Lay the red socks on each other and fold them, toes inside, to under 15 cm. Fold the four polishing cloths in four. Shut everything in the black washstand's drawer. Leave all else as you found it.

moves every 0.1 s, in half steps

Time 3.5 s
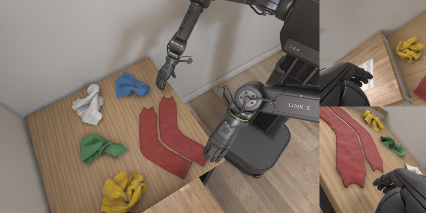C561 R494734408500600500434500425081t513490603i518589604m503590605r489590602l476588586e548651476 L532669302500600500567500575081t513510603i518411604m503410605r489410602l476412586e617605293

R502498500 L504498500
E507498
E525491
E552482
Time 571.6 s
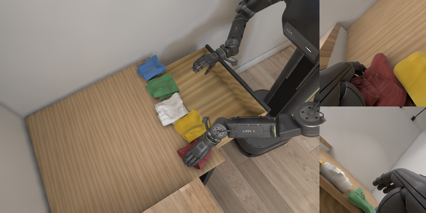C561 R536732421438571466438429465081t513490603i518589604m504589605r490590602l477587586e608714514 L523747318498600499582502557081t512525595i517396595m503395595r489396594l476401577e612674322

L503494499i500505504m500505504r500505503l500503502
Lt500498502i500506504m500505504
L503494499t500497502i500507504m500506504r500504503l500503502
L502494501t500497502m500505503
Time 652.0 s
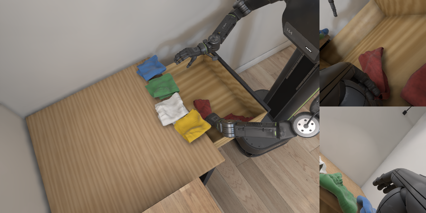C561 R513734437433567468439426471081t513490603i518589604m504589605r490590602l477587586e603711516 L551781371494599509549511413010t513472604i518449605m503449605r490450602l477448592e627706332

L503490497t499510501i500493500m500493501r500492500l500494500
L503484499t500502500i500498500m500498500r500497500
L502478501t501505500i500494500m500493500r500492500l500493500
L501476503t501500500i500499500m500499500r500498500l500497500
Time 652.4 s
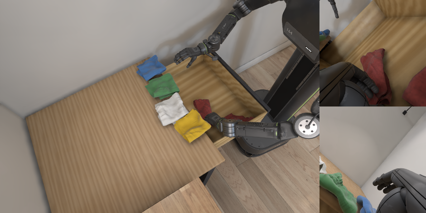C561 R513734437433567468439426471081t513490603i518589604m504589605r490590602l477587586e603711516 L551779371494599509549511413022t512478605i517444605m503443605r490443602l477442592e627705331

L495472507498500499500t500506500i500494500m500494500r500493500l500493500
L491466511499500497500t500501500i500498500m500499500r500499500l500498500
L488464514497500497500t500505500i500494500m500495500r500495500l500494500
L485462515t500501500i500499500m500499500r500499500l500499500
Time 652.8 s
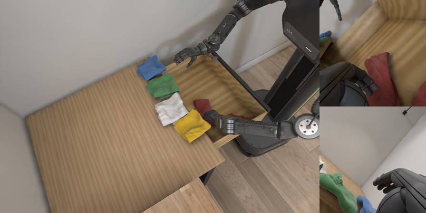C561 R513734437433567468439426471081t513490603i518589604m504589605r490590602l477587586e603711516 L550775372495600508549510413027t512481605i517440605m503441605r490440602l477438592e626703329

L484462517496500498500t500504500i500496500m500496500r500496500l500496500
L487464516496500498500m500497500
L491472511
Lt500502500
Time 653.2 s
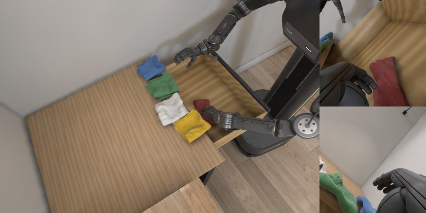C561 R513734437433567468439426471081t513490603i518589604m504589605r490590602l477587586e603711516 L547769375496600506549507413035t512484605i517437605m503437605r489436602l477435592e624701329

hold
hold
hold
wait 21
L501512492494508498500t500499500
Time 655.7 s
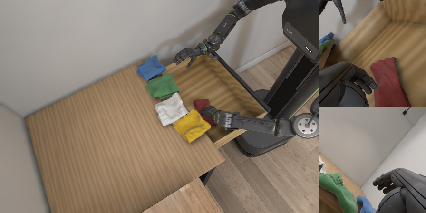C561 R513734437433567468439426471081t513490603i518589604m504589605r490590602l477587586e603711516 L547769375497600506549507413036t512485605i517436605m503436605r489436602l477435592e623700328

L502526484489516495500i500501500m500501500r500501500l500501500
L503538477485522494500
L504542476483524493500
L503538482
